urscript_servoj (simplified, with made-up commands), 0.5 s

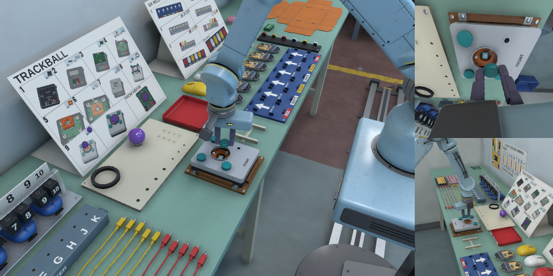R joints -22 42 -8 117 9 25 70, 494 122 92, 0 0 -100, -97 -26 0, 24. Torso joints 580. Camera 218 754 680, 34 -68 -65, -90 -44 0
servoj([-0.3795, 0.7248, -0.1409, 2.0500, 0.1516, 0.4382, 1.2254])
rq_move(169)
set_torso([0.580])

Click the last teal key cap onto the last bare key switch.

servoj([-0.2788, 0.7297, -0.1010, 2.1583, 0.1902, 0.3065, 1.1754])
rq_move(196)
